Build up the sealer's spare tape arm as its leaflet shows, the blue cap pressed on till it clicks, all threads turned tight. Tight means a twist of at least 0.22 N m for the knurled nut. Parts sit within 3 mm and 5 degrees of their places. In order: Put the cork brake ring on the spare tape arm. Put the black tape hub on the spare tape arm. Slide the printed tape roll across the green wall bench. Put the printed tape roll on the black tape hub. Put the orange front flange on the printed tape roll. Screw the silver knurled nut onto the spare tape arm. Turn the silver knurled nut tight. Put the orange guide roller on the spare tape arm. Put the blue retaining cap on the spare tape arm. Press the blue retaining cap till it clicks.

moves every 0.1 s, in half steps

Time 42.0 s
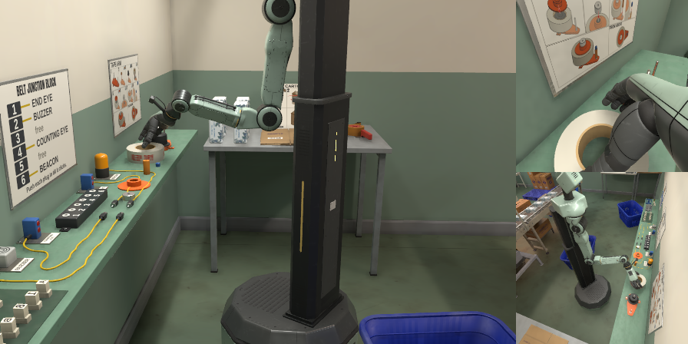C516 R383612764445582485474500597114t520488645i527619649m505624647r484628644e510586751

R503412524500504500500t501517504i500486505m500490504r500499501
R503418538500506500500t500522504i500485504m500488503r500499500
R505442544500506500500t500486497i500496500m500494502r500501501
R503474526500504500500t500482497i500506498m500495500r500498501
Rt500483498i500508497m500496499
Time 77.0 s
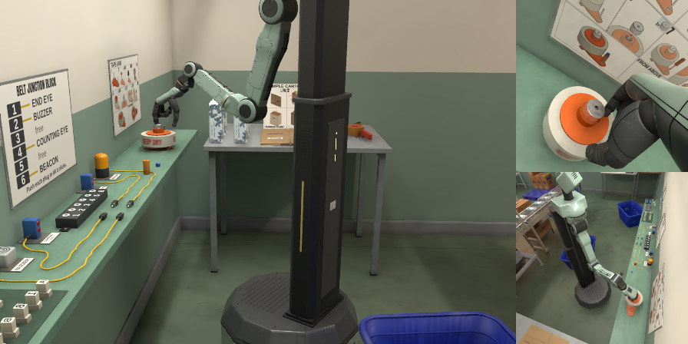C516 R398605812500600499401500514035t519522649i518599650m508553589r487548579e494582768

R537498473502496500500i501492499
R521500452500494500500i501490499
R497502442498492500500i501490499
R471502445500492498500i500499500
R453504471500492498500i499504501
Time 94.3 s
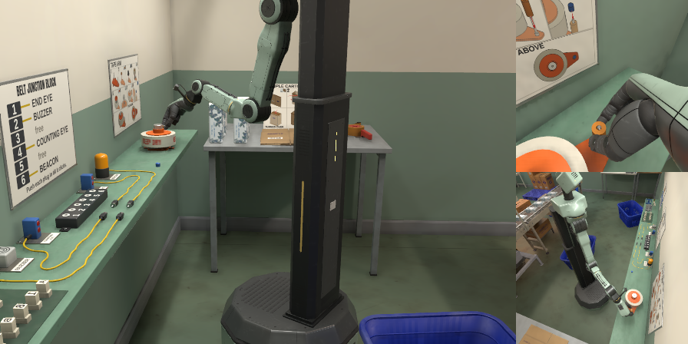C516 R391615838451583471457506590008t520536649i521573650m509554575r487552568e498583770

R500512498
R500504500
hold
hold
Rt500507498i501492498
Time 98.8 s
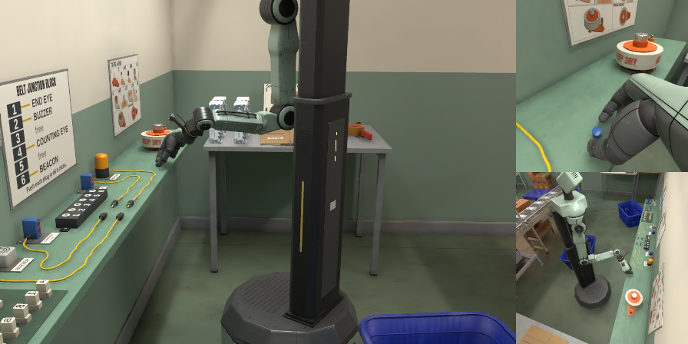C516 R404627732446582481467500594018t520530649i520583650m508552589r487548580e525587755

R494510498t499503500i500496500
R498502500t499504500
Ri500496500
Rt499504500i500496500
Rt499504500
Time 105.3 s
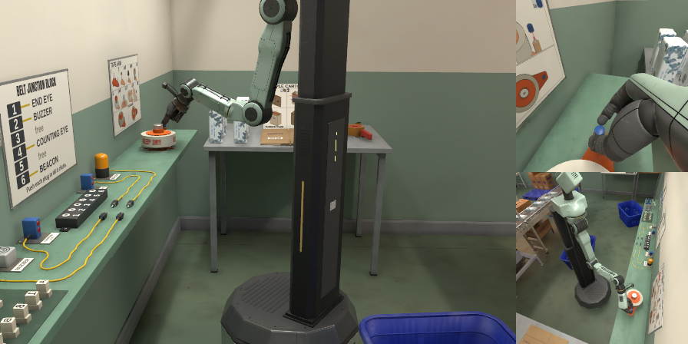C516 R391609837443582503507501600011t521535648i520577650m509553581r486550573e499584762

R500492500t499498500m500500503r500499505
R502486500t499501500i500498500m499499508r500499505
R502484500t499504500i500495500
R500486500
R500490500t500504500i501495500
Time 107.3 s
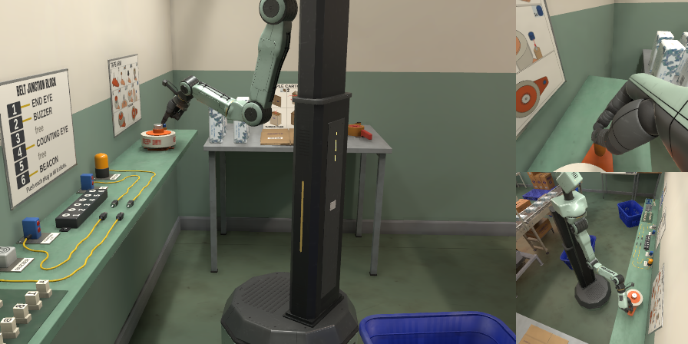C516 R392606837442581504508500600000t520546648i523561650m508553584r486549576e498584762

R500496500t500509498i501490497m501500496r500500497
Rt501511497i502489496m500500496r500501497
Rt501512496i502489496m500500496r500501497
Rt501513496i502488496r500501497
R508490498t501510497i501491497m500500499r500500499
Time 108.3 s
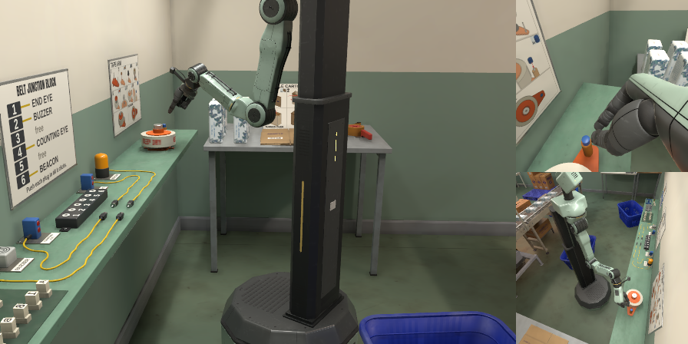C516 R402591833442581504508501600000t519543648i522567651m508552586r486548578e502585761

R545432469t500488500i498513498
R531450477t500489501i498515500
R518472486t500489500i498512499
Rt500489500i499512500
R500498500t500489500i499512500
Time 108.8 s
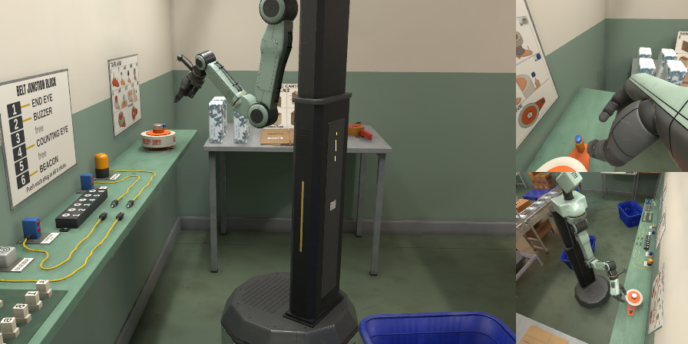C516 R410579828442581504508501600024t519526649i520587650m508552589r486549580e504586759

Rt500488500i500511500
Rt500489500i500510500
Ri500507500
hold
hold
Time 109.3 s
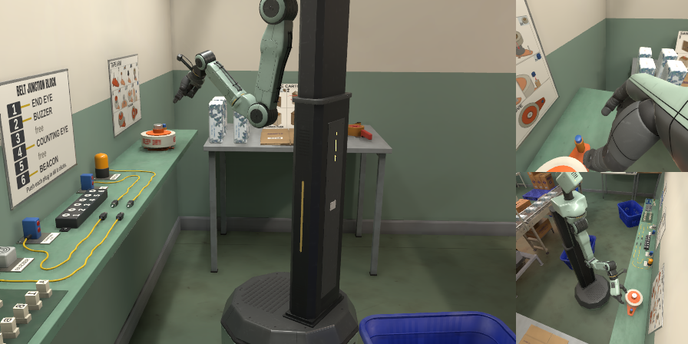C516 R410579828442581504508501600045t519512649i519600650m508552589r486549580e504585760

hold
hold
hold
hold
hold
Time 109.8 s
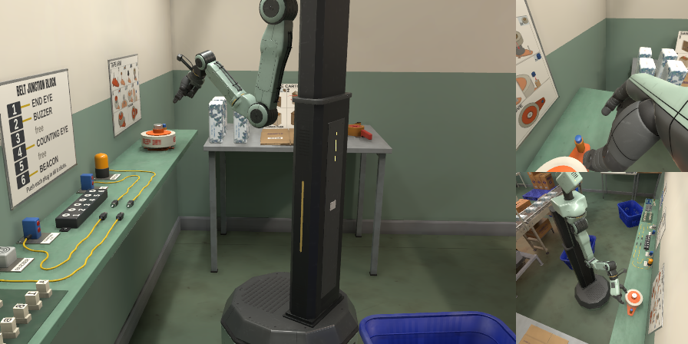C516 R410579828442581504508501600046t519512649i519601650m508552589r486549580e504585760

hold
hold
hold
hold
hold
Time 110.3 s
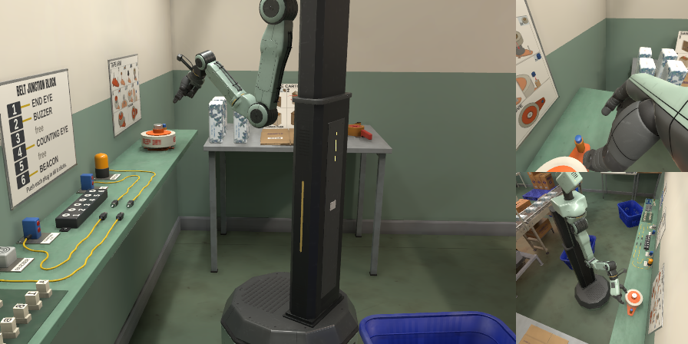C516 R410579828442581504508501600046t519512649i519601650m508552589r486549580e504585760

done
